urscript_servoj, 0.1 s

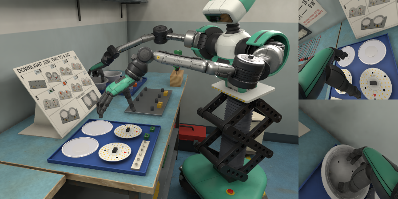R joints 118 53 -123 68 -111 47 -119, 695 -464 825, 5 -4 -100, 85 -53 7, 63, tips 15 6 125, 21 86 125, 4 81 122, -10 40 66, -21 39 59. L joints 99 33 -76 67 65 -66 28, 727 173 901, -1 0 -100, -99 13 1, 96, tips 15 12 123, 21 -106 124, 4 -106 125, -13 -107 122, -28 -104 102. Torso joints 158. Base. Camera 906 897 1229, -36 -86 -36, -92 38 0
servoj([2.0517, 0.9282, -2.1389, 1.1838, -1.9317, 0.8287, -2.0793]) # right
rq_move(89) # right
set_thumb([0.015, 0.006, 0.125]) # right
set_index([0.021, 0.086, 0.125]) # right
set_middle([0.004, 0.081, 0.122]) # right
set_ring([-0.010, 0.040, 0.066]) # right
set_little([-0.021, 0.039, 0.059]) # right
servoj([1.7220, 0.5722, -1.3215, 1.1716, 1.1379, -1.1481, 0.4850]) # left
rq_move(0) # left
set_thumb([0.015, 0.012, 0.123]) # left
set_index([0.021, -0.106, 0.124]) # left
set_middle([0.004, -0.106, 0.125]) # left
set_ring([-0.013, -0.107, 0.122]) # left
set_little([-0.028, -0.104, 0.102]) # left
set_torso([0.158])
set_base([0.000, 0.000, 0.0000])

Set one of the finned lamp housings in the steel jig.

servoj([2.0425, 0.9198, -2.1411, 1.1774, -1.9413, 0.8320, -2.0525]) # right
rq_move(83) # right
set_middle([0.004, 0.086, 0.125]) # right
set_ring([-0.010, 0.041, 0.066]) # right
set_little([-0.021, 0.039, 0.060]) # right
set_base([0.000, 0.000, 0.0003])
